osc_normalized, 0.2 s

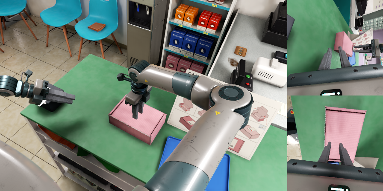R 586 -15 127, 0 0 -100, 100 -9 0, 30. L 493 293 136, 57 -65 -51, 24 -46 85, 26. Base. Camera 83 -266 888, 60 27 -75, 47 -88 6

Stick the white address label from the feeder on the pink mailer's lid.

[0.038, -0.003, 0.014, 0.006, 0.000, -0.229, 0.53, -0.184, 0.243, 0.034, -0.151, -0.031, 0.135, 0.59, 0.000, 0.000, 0.000]
